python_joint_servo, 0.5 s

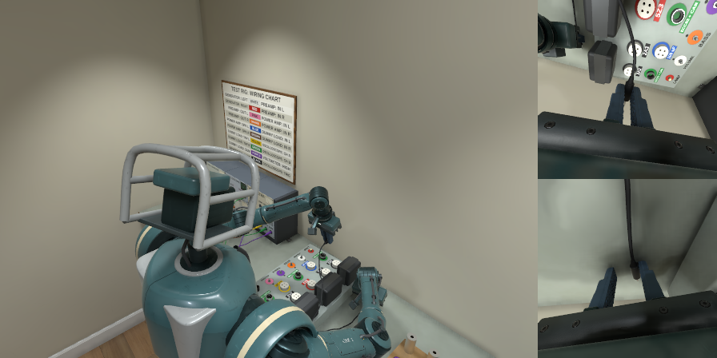R joints 58 9 -68 49 45 -60 27, 643 -83 815, 38 8 -92, -22 98 0, 34. L joints 69 15 -53 80 48 -103 49, 585 89 1043, 30 0 -95, -4 100 -1, 11. Torso joints 448. Base. Camera -210 -518 1779, 58 68 -44, 76 -65 -2
right.servo_j([1.011, 0.161, -1.180, 0.852, 0.790, -1.043, 0.475])
right.gripper.move(0.034)
left.servo_j([1.199, 0.266, -0.923, 1.397, 0.832, -1.799, 0.860])
left.gripper.move(0.011)
torso.move(0.448)
base.move(0.000, 0.000, 0.000)

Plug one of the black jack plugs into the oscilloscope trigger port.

right.servo_j([1.010, 0.155, -1.181, 0.834, 0.791, -1.037, 0.466])
right.gripper.move(0.000)
left.servo_j([1.200, 0.265, -0.923, 1.393, 0.833, -1.798, 0.858])
left.gripper.move(0.000)
